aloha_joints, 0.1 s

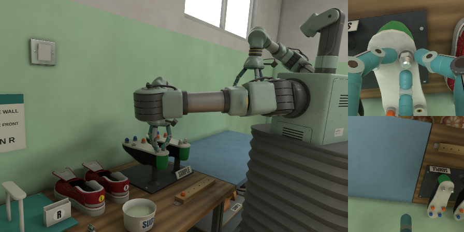R joints 115 22 -75 105 -109 134 131, 379 -59 444, 0 0 -100, 0 100 0, 142, tips 0 -82 147, 71 41 147, -71 41 147. L joints 73 69 -70 109 -134 118 133, 432 399 189, 0 0 -100, -69 72 0, 25, tips 0 20 146, 18 -10 147, -18 -11 147. Torso joints 370. Base. Camera -408 834 483, 84 -51 -17, -50 -86 6
[1.279, 1.207, -1.214, 1.906, -2.340, 2.066, 2.313, 0.18, 0.000, 0.020, 0.146, 0.018, -0.010, 0.147, -0.018, -0.011, 0.147, 2.016, 0.378, -1.307, 1.836, -1.907, 2.338, 2.294, 1.00, 0.000, -0.082, 0.147, 0.071, 0.041, 0.147, -0.071, 0.041, 0.147, 0.370, 0.000, 0.000, 0.000]

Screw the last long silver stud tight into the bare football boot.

[1.233, 1.201, -1.166, 1.907, -2.364, 2.081, 2.623, 0.18, 0.000, 0.020, 0.146, 0.018, -0.010, 0.147, -0.018, -0.011, 0.147, 2.016, 0.377, -1.307, 1.836, -1.907, 2.338, 2.293, 1.00, 0.000, -0.082, 0.147, 0.071, 0.041, 0.147, -0.071, 0.041, 0.147, 0.370, 0.000, 0.000, 0.000]
